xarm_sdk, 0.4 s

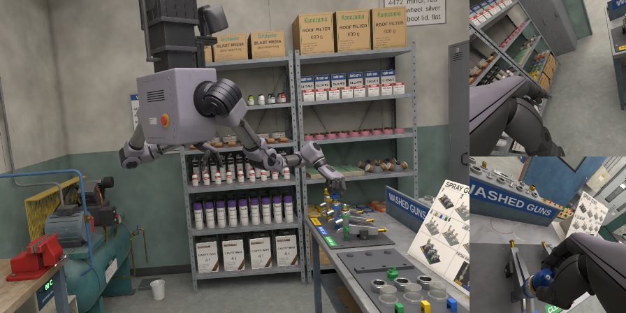R 616 -242 165, 0 0 -100, 13 -99 0, 23, tips 14 25 124, 22 64 126, 5 64 125, -12 43 56, -28 40 51. L 401 362 283, 0 0 -100, -100 0 0, 96, tips 15 12 123, 26 -105 124, 5 -106 125, -16 -106 122, -40 -102 103. Base. Camera -763 -1224 583, 63 76 -13, 76 -65 -8
right.set_servo_cartesian([616.3, -242.4, 165.2, -180.0, 0.2, 7.4])
right.set_gripper_position(206)
right.move_thumb(14.2, 25.3, 124.2)
right.move_index(21.9, 63.6, 125.6)
right.move_middle(5.0, 63.6, 125.0)
right.move_ring(-11.8, 42.7, 55.7)
right.move_little(-27.7, 39.9, 50.9)
left.set_servo_cartesian([400.7, 362.2, 282.7, 180.0, 0.0, -90.0])
left.set_gripper_position(850)
left.move_thumb(15.0, 12.0, 123.1)
left.move_index(25.9, -105.4, 124.4)
left.move_middle(5.0, -106.2, 125.3)
left.move_ring(-16.1, -106.3, 121.7)
left.move_little(-39.7, -102.0, 103.2)
base.move(0.0, 0.0, 0.0)

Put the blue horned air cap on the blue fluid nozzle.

right.set_servo_cartesian([616.2, -242.6, 156.1, -180.0, 0.2, 7.4])
right.set_gripper_position(75)
right.move_thumb(16.1, 40.2, 120.3)
right.move_index(20.9, 53.8, 122.8)
right.move_middle(5.0, 58.4, 123.0)
right.move_ring(-11.6, 42.1, 56.2)
right.move_little(-27.3, 39.2, 51.4)
